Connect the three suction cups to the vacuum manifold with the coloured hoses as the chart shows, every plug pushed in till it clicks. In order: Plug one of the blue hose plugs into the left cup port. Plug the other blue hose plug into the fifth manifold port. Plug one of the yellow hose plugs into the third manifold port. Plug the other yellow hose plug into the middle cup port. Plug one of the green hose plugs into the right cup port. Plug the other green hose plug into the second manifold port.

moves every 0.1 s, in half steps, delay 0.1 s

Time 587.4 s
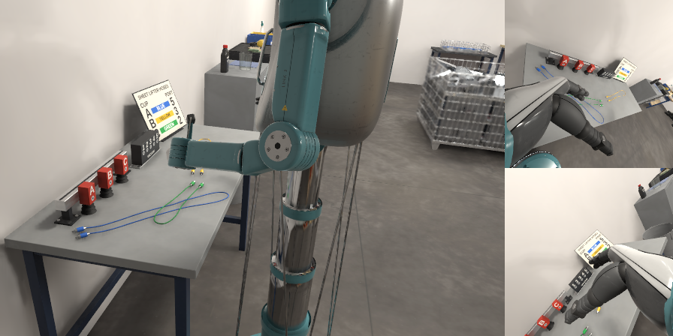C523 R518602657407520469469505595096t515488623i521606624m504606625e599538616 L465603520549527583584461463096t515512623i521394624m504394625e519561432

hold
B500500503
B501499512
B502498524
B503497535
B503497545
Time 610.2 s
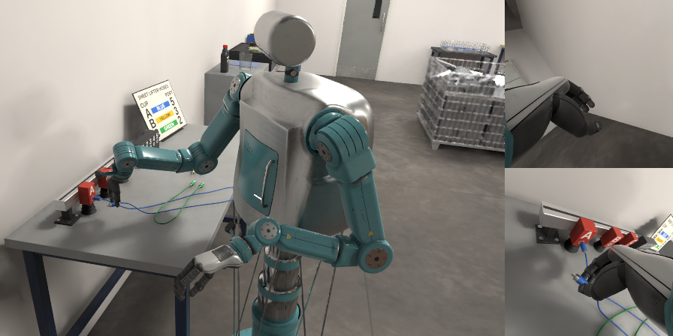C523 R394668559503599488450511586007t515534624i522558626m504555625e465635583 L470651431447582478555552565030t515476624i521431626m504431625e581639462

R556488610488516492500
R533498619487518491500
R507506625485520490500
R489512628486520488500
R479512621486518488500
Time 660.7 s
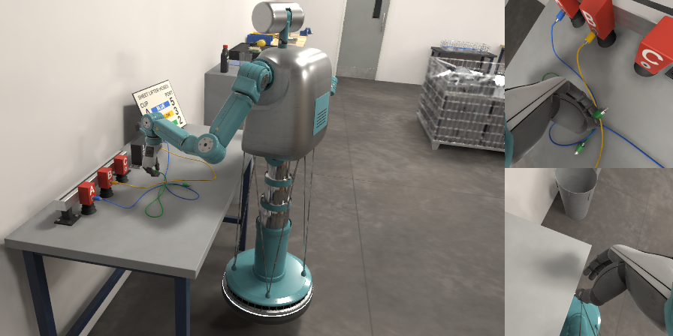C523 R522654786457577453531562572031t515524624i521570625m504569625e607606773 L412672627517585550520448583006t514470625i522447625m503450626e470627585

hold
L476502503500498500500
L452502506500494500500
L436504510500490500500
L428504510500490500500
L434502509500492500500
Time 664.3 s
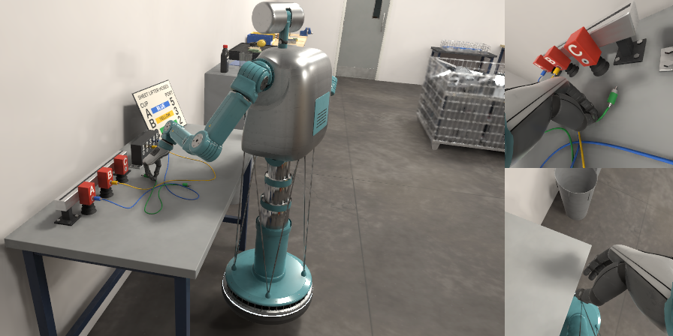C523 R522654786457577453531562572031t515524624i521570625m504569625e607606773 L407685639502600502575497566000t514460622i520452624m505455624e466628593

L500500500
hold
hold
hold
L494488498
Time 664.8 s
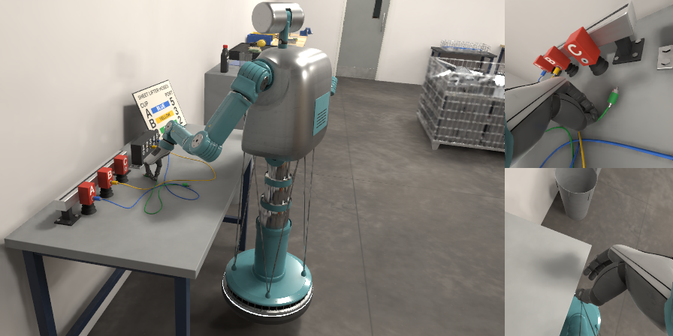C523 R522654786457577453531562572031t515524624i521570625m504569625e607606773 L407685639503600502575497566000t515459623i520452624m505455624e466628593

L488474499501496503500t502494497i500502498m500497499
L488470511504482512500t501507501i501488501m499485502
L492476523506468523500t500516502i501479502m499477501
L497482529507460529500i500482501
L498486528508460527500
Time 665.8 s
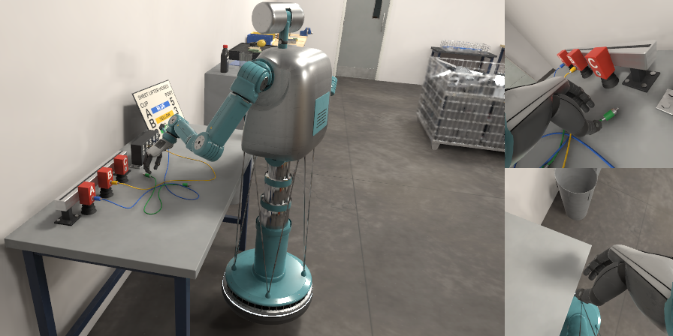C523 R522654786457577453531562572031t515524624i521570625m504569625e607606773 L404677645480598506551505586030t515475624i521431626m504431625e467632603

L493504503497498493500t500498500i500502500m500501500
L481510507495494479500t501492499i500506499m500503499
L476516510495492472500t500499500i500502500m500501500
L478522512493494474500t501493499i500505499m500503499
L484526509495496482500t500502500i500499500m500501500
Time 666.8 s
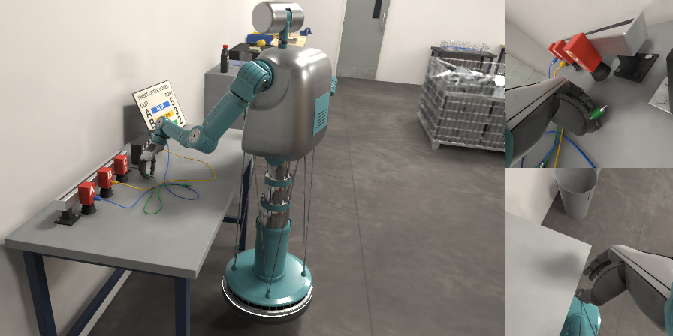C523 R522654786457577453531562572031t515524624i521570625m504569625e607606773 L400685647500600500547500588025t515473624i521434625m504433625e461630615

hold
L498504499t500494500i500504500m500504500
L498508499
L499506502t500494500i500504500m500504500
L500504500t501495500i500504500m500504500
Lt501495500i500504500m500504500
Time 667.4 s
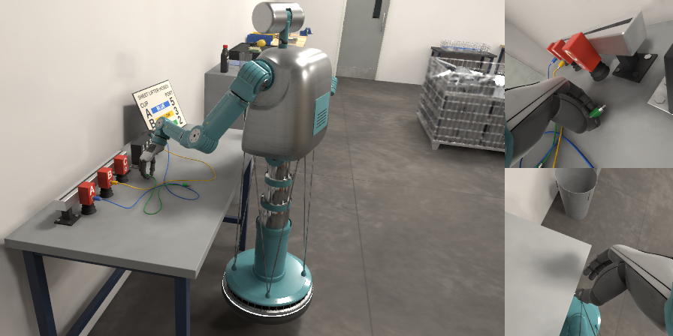C523 R522654786456577453531562572031t515524624i521570625m504569625e607606773 L400686647500600500547500588016t514469625i521438625m504438625e461630616

Lt501494499i500504500m500504500
Lt501498499i500499500m500505500
Li500499500m500505500
Lm500505500
Lt501494498i500504499m500500499
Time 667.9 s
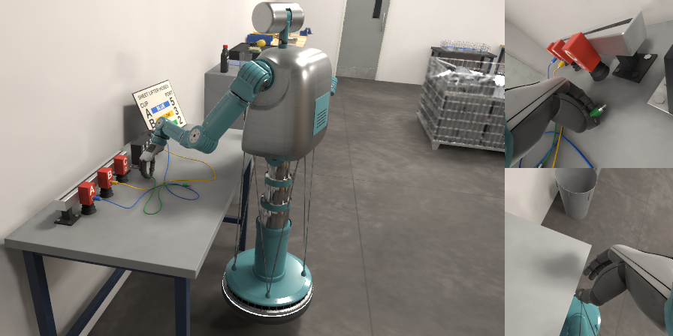C523 R522654786457577453531562572031t515524624i521570625m504569625e607606773 L399686647500600500547500588011t515467624i521439625m504444626e461630616

Lt502487496i500508497m500502498
Lt502480493i499512496m500504497
Lt502480493i499513495
L502488497501500498500i499512496e495494489
L506462492505498496500
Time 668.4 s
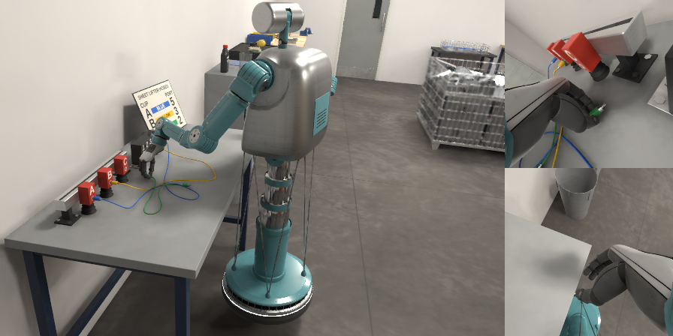C523 R522654786457577453531562572031t515524624i521570625m504569625e607606773 L399686647500600500547500588008t515465624i521441625m504444625e461630616

L513446470518492491500
L527452441537484484500
L534464424548478479500
L535476422547478476500
L533486433542482477500
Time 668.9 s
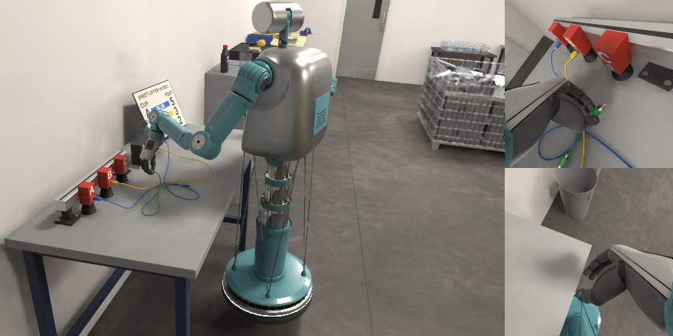C523 R522654786456577453531562572031t515524624i521570625m504569625e607606773 L406675636510595529534470589007t515464624i521440625m504444625e465630600

L526494447534486482500
L516498465521490487500
L507500483509494494500
L501500496501498498500
hold
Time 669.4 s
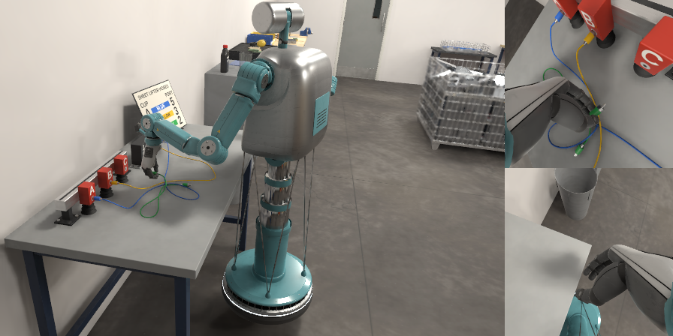C523 R522654786456577453531562572031t515524624i521570625m504569625e607606773 L411673627517585550520448583007t515464624i521440625m504444625e472630590

hold
L479500505499498502500
L455498513501494503500e469490518
L437498518501490506500
L431498516501490506500
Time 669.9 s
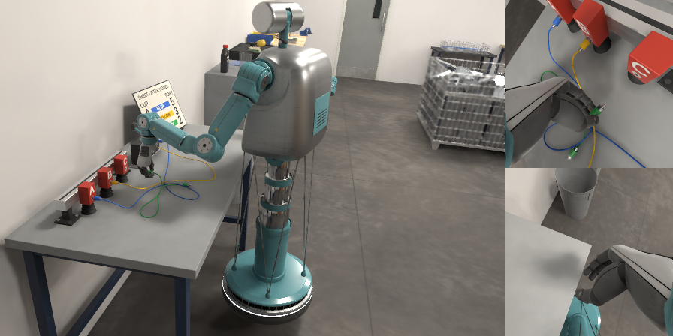C523 R522654786457577453531562572031t515524624i521570625m504569625e607606773 L405673629514585550519448583007t515464624i521440625m504444625e469629592

L437498515501492506500
L445498514
L456500511501498503500
L468500508
L481500504
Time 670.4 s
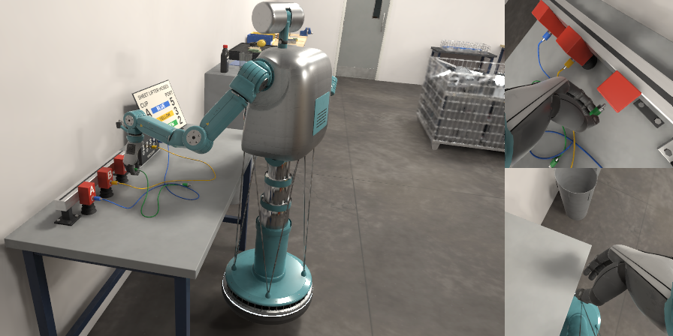C523 R522654786457577453531562572031t515524624i521570625m504569625e607606773 L390673632509585551516448584007t515464624i521440625m504444625e458625600

L487500501
L489500502500498500500
L488498504498496499500
L486496507498496499500
L483496508501496498500
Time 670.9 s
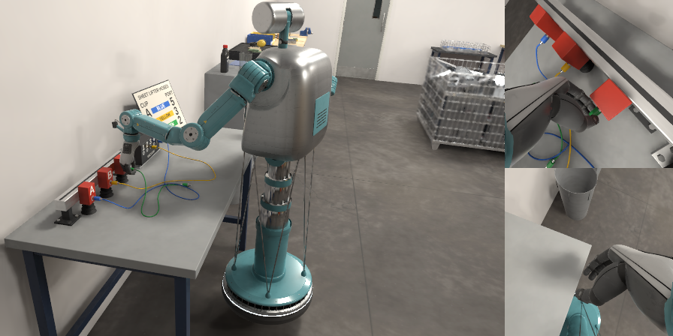C523 R522654786457577453531562572031t515524624i521570625m504569625e607606773 L387672633509586551514448585007t514464624i521440625m504443625e455623603

L480494508501494498500
L477492509
L474492509501496503500
L474492509501496503500
L479492510
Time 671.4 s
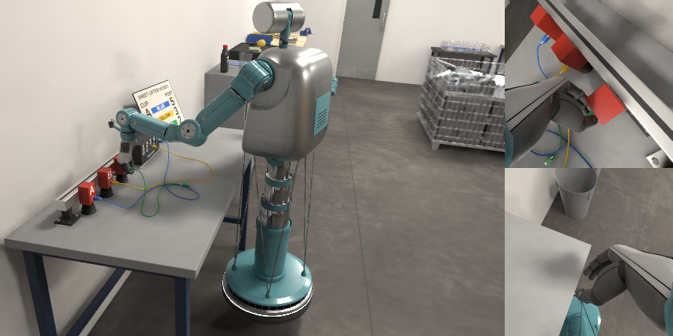C523 R523654786456577453531562572031t515524624i521570625m504569625e607606773 L384672633510586551509449585007t512463623i520439626m503442625e452621607

hold
hold
hold
L489494505
L496496502
L503498499
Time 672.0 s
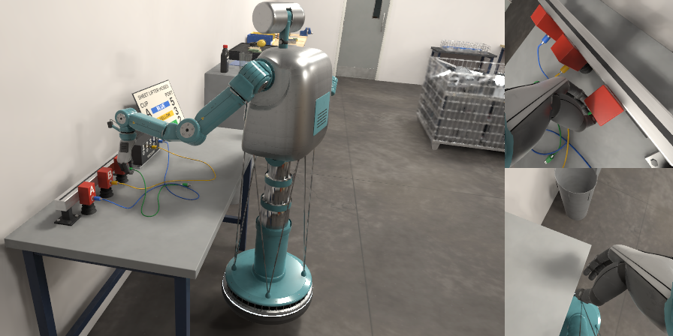C523 R523654786456577453531562572031t515524624i521570625m504569625e607606773 L384672633510586550509449586007t512461623i521438626m503440626e451620607

L508498498
L508498498
hold
L506498499
hold
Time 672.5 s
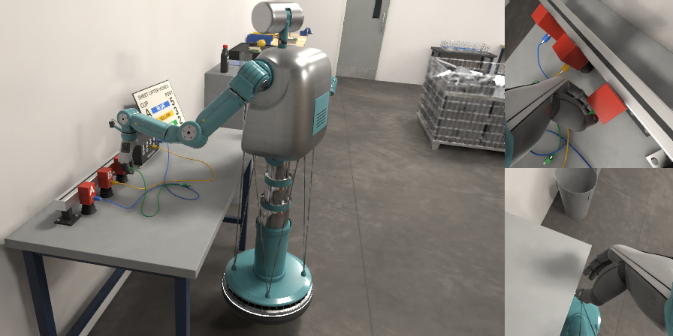C523 R522654786457577453532562572031t515524624i521570625m504569625e607606773 L385672633508586551510448585007t515462623i521438626m504441626e453622605

hold
L501500498t502486495i499513495m501506497
L498500499t501497499i500505498m500499499
L498498499t500509501i500495500m500492500
L499490494t500513501i500492500m500489500
L504468483t500513501i500492500
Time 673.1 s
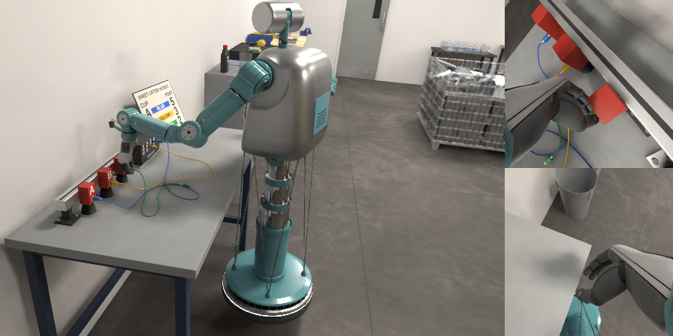C523 R522654786457577453531562572031t515524624i521570625m504569625e607606773 L385672633508586551510448585011t515464624i521438626m504439625e453622606

L511450473499504502500t500507500i500496500
L528454476497522512500t500502500
L547468484496542524500e553518425
L559486494494556530500e569518416
L562498501494560534500e575512418
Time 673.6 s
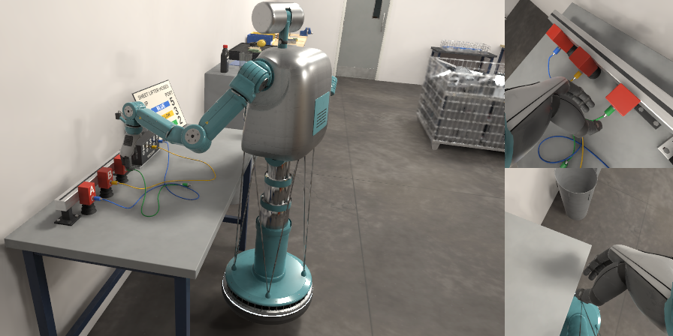C523 R522654786457577453531562572031t515524624i521570625m504569625e607606773 L390662628508587548527452583030t515476624i521431626m504431625e459623595

L564502505494560534500e579502418
L564502505494562534500
L560504504493562532500
L554506505493564529500
L545506504493566524500
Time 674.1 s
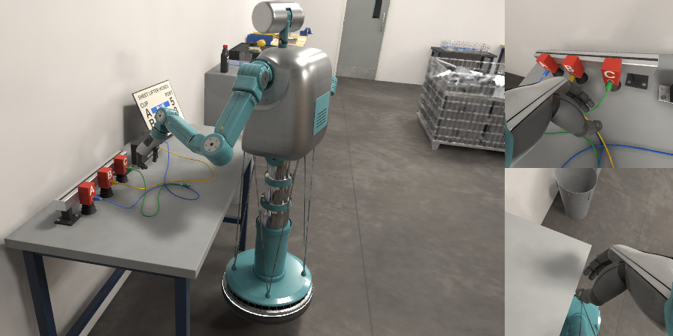C523 R522654786457577453531562572031t515524624i521570625m504569625e607606773 L407663628503592538580474555030t515476624i521431626m504431625e479623573

L538508504491566520500
L534510503491566518500e514444447
L534512503489566517500e502436451
L532510502489568517500
L531510504489568517500
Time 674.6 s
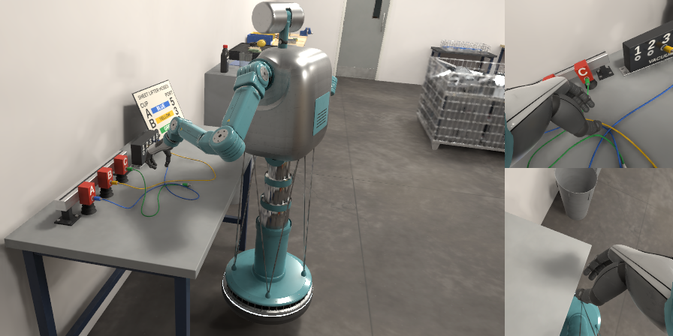C523 R522654786456577453531562572031t515524624i521570625m504569625e607606773 L418665629505596527600495498030t515476624i521431626m504431625e486609558

L531510504491566518500
L534512503491566518500
L534512503489568517500
L534510503489568517500
L534510503489566517500
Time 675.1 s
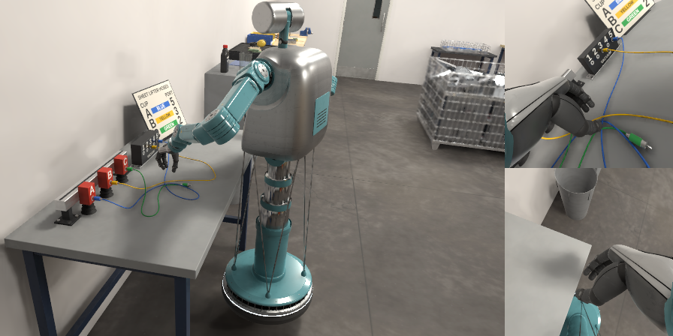C523 R522654786457577453531562572031t515524624i521570625m504569625e607606773 L426668629501599513579507440030t515476624i521431626m504431625e479591552

L534512503489566517500
L529510503488558514500
L524506500491548511500
L523506498493542510500
L523508498492544512500
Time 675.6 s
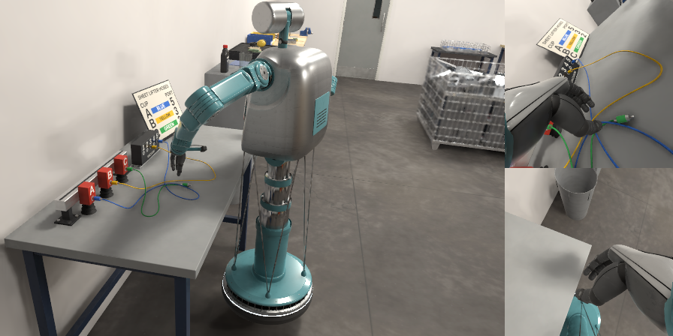C523 R522654786457577453531562572031t515524624i521570625m504569625e607606773 L434671630492600505534507406030t515476624i521431626m504431625e467578554

L524508500491546513500
L523506501493544510500
L522506503494538508500
L515504503496526507500
hold
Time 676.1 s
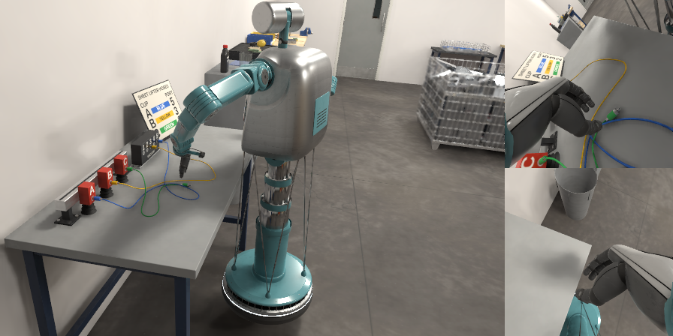C523 R522654786457577453531562572031t515524624i521570625m504569625e607606773 L439673629484599503496502400030t515476624i521431626m504431625e466578555

hold
L503502499499500497500t500499500i500501500
L520512499498496492500t500497500i500502500m500501500
L539522500498494484500t501491498i500506498m500503499
L553530500497494479500t500497500i500502500m500501500
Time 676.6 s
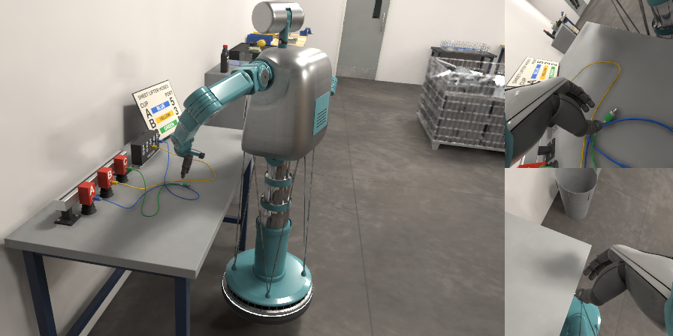C523 R522654786457577453531562572031t515524624i521570625m504569625e607606773 L442674630485599502492501400029t515475624i521431626m504431625e466579555

L554534498497494479500t500501500i500499500m500501500
L541538496498494484500i500498501
L524538492498494492500
L511528481
L502518468
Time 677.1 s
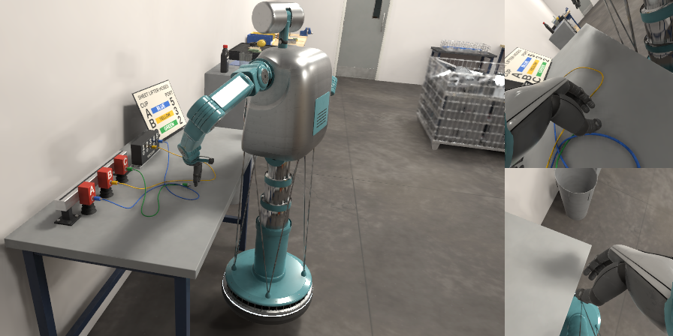C523 R522654786457577453531562572031t515524624i521570625m504569625e607606773 L454683629500600500498500400025t515473624i521433625m504432625e469587555

L497510457500500500500
L496502456
L492494458
L488488468
L479478498
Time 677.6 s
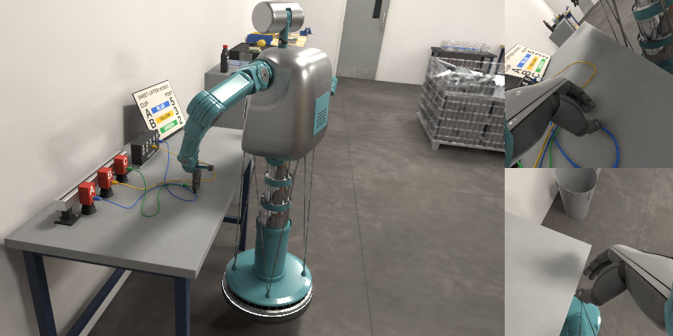C523 R522654786457577453531562572031t515524624i521570625m504569625e607606773 L454685619500600500499500400025t515473624i521433626m504433625e468581554

L470472530500502500500
L462478549500504500500
L457490553500506500500
L460496545
L469498535500504500500
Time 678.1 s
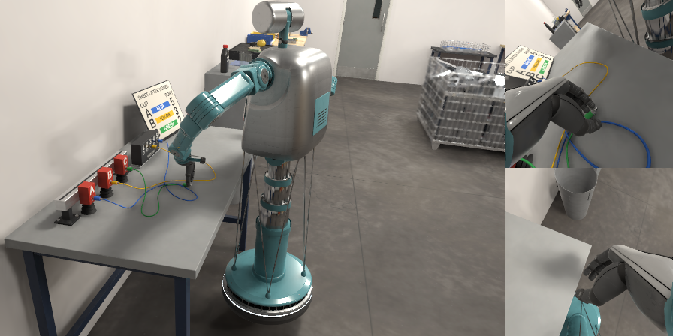C523 R522654786457577453531562572031t515524624i521570625m504569625e607606773 L445680626500600500496500400025t515473624i521433626m504433625e468584555

L484498520
L494498508
hold
hold
hold
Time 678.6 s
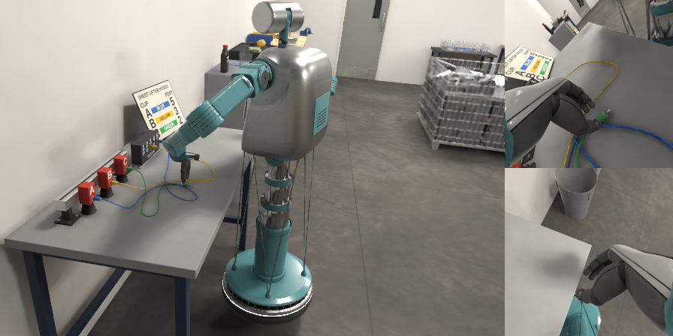C523 R522654786457577453531562572031t515524624i521570625m504569625e607606773 L441679630500600500494500400025t515473624i521433626m504433625e468591557

hold
hold
L502502501
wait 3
L519510501
L536522500
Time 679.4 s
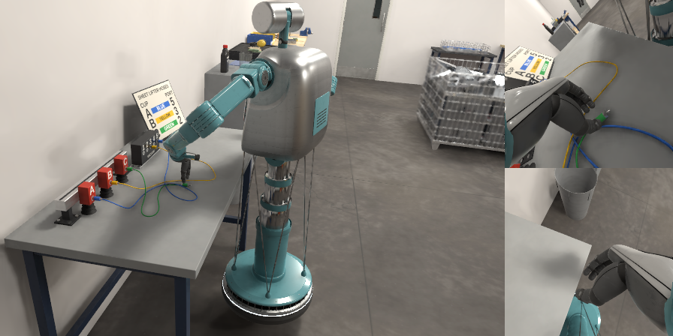C523 R522654786457577453531562572031t515524624i521570625m504569625e607606773 L441680631500600500494500400025t515473624i521433626m504433625e468591557

L529528500
L509524501
L491516499
L477506494
L472500498
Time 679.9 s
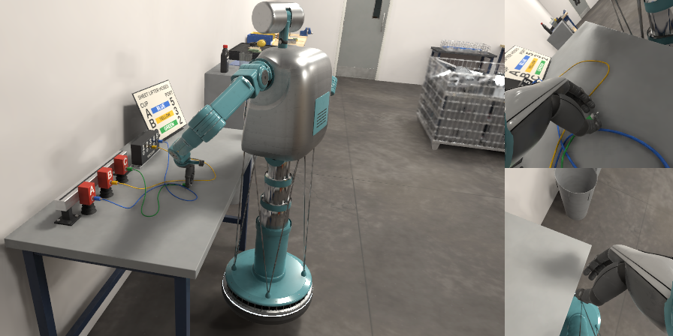C523 R522654786457577453531562572031t515524624i521570625m504569625e607606773 L445685630500600500494500400025t515473624i521433626m504433625e469594557

L471498500
L480500501
hold
hold
hold
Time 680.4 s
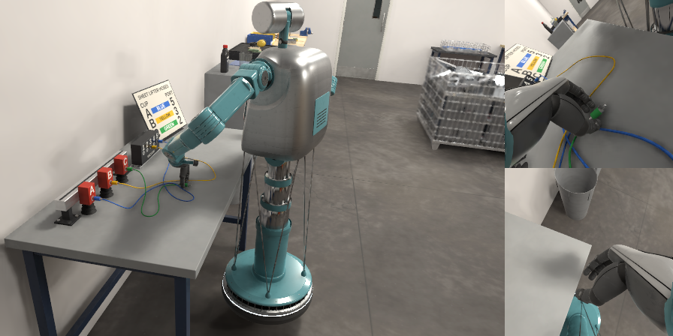C523 R522654786457577453531562572031t515524624i521570625m504569625e607606773 L440685630500600500494500400026t515473624i521433626m504433625e469596559

L501500498t500496500i500506500m500504500
L501502496500502500500
L499502497t500496500i500506499m500504500
L500504500t499497500i500506499m500504500
Lt499497500i500505500m500504500
L500502500t500497500m500505500
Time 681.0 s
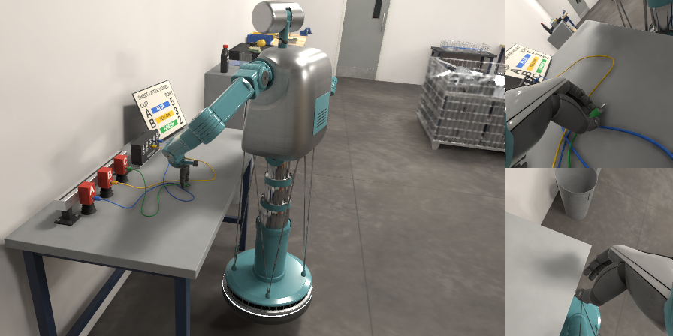C523 R522654786457577453531562572031t515524624i521570625m504569625e607606773 L440686630500600500493500400015t515469624i521440625m504438625e469596559

Lt500501500i500498500m500505500
Lm500505500
Lm500505500
Lm500505500
Lt500495499i500503499m500501499
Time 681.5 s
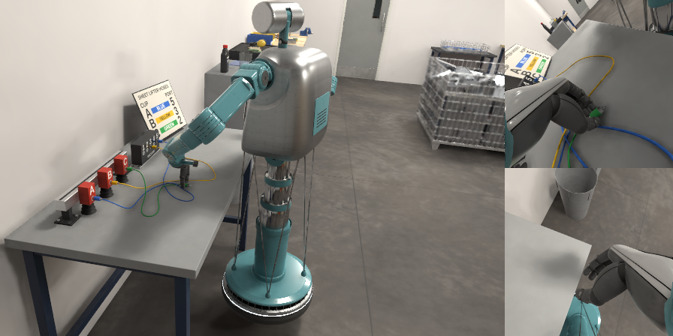C523 R522654786457577453531562572031t515524624i521570625m504569625e607606773 L440686630500600500493500400012t515469624i521440625m504445625e469596559

Lt501487497i499508498m500502498
Lt501480494i499512496m500504497
Lt501481493i499511496m500506497
Lt502481494i500512496
hold
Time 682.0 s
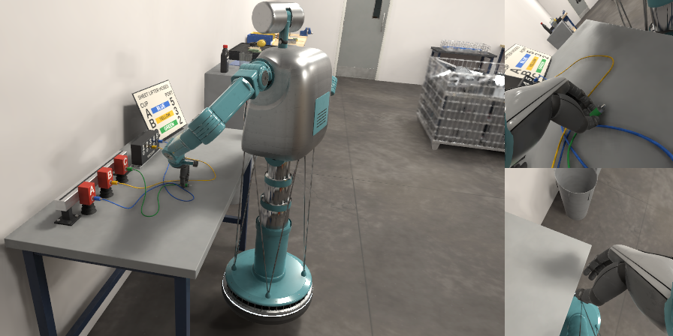C523 R522654786457577453531562572031t515524624i521570625m504569625e607606773 L440686630500600500493500400008t515466624i521442625m504445625e469596559

L500500500
Lt502481493i499513495m501507497
hold
hold
L499474504501494498500
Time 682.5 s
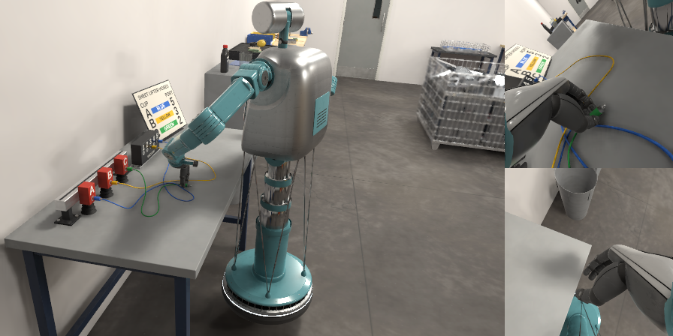C523 R522654786457577453531562572031t515524624i521570625m504569625e607606773 L440686630500600500493500400007t516466624i522442625m504445625e469596559

L499452509501484496500
L497458519499464490500
L497478529501446484500
L497490534502438482500
L497492537503434481500
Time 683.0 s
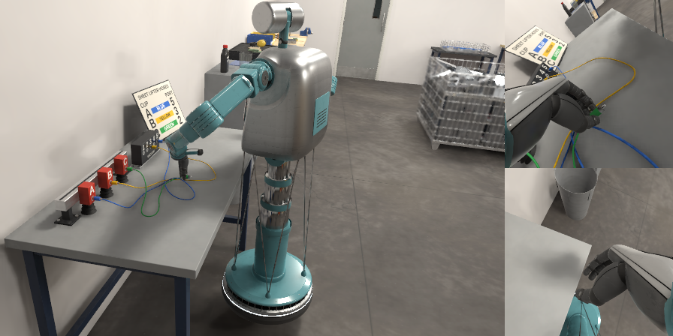C523 R522654786457577453531562572031t515524624i521570625m504569625e607606773 L440678635508600502523500403007t516466624i522442625m504445625e467591557

L499492538503432481500e531546501
L497492537502430479500
L495492533502428479500
L494492534502428482500
L497494534502428482500
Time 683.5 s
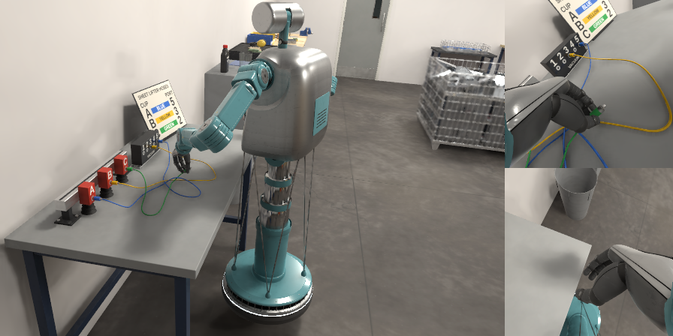C523 R522654786457577453531562572031t515524624i521570625m504569625e607606773 L439676645522597514575492435007t516466624i522442625m504445625e475603559

L497494534501428481500
L498494535502430479500
L497492537502430479500
L494494537500430478500
L488494543498432477500
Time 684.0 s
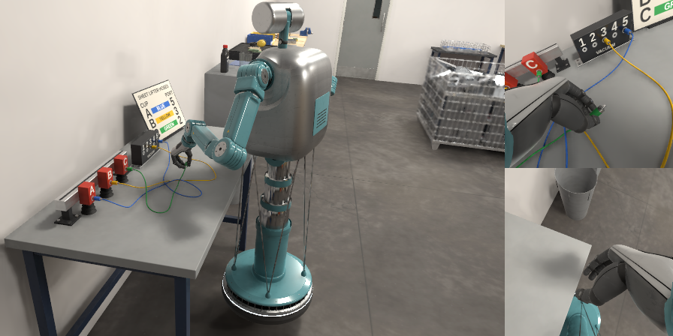C523 R522654786457577453531562572031t515524624i521570625m504569625e607606773 L438674654525592531597476494007t516466624i522442625m504445625e488625572

L477496549497434472500
L465498556496436466500
L457498560494440462500
L454496561492442461500
L457496558494446462500e442494615
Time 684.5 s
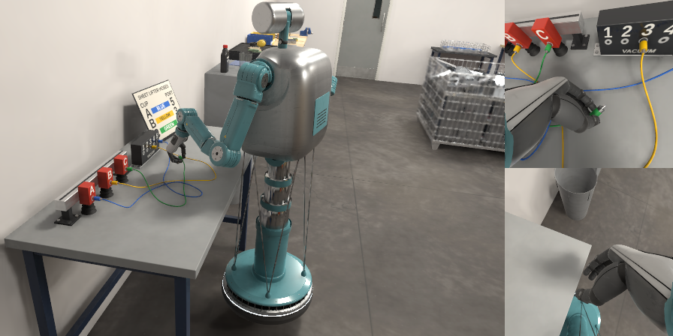C523 R522654786457577453532562572031t515524624i521570625m504569625e607606774 L430673669529585544573451548007t516466624i522442625m504445625e483639602

L460496553496452466500e438478586
L467498543496460473500e442472555
L474498531496468481500e452476535
L486500517498482489500e473486518
hold
